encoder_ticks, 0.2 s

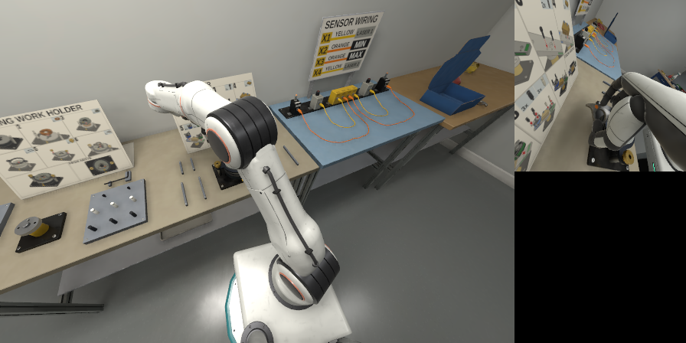R joints -29 31 77 -78 116 85, 632 137 958, 2 -13 -99, 2 -99 13, 24, tips 24 35 155, 24 97 157, 9 64 89, -14 60 80, -31 59 72. Torso joints 418. Base. Camera 15 139 1478, 60 -15 -78, -24 -97 0
1716,2404,2923,1166,3365,3014,24,24,35,155,24,97,157,9,64,89,-14,60,80,-31,59,72,418,0,0,2048

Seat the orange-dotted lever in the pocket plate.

1732,2430,2867,1147,3473,2999,9,24,46,152,26,86,152,9,64,90,-14,61,80,-30,59,73,418,0,0,2048
